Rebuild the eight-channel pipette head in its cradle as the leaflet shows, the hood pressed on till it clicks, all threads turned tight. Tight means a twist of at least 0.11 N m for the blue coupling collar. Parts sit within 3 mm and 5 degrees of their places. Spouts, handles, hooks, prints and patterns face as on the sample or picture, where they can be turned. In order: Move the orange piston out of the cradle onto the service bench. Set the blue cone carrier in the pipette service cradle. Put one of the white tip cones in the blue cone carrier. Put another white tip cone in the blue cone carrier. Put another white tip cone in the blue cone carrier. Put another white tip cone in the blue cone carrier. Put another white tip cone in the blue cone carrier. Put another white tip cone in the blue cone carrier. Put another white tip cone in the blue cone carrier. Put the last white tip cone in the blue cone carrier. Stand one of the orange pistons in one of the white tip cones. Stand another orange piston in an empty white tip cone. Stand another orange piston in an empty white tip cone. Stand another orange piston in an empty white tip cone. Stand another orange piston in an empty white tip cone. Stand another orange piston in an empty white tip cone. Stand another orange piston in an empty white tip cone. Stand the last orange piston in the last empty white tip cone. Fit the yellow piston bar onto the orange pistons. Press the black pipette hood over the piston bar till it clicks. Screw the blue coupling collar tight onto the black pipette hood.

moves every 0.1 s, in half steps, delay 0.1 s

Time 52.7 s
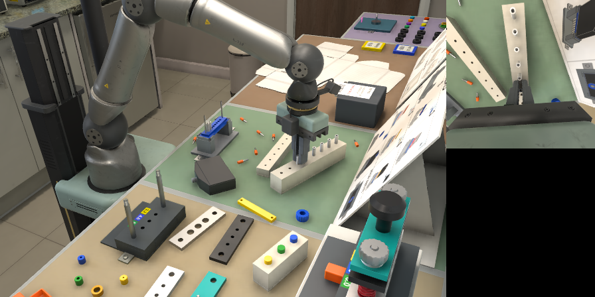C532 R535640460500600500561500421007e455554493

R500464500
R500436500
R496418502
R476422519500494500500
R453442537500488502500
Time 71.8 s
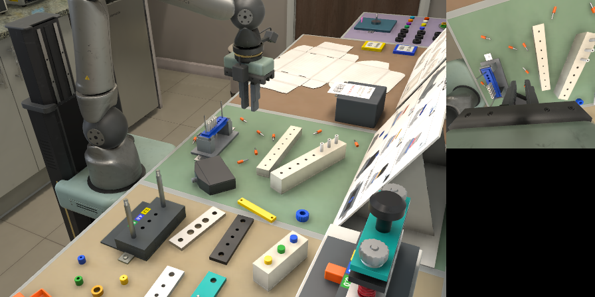C532 R512622491500600501579500438018e422543508

R589512454500518500500
R591512454500518500500
R591512454500516498500
R589514454500516498500
R583524456498516500500
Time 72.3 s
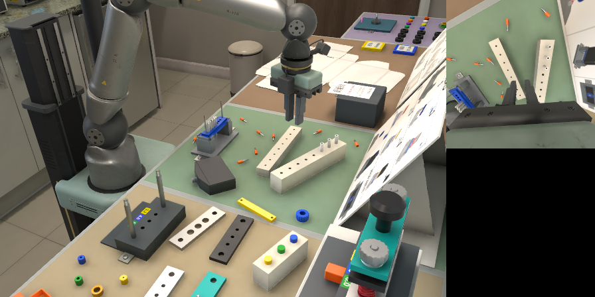C532 R534625480500600500569501428018e448550499

R575534462498514500500
R549536477500510498500
R522534489
R506518496
hold
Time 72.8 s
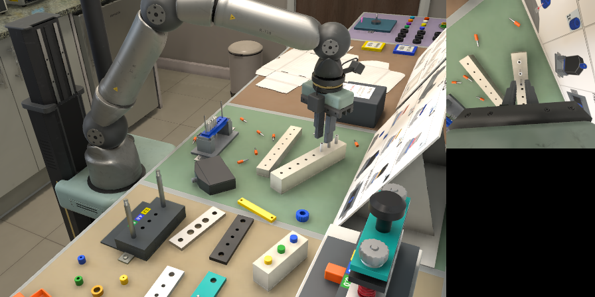C532 R550634472500600500561500421018e464559494

hold
R498500500
R498504500
R500518500
R500530500
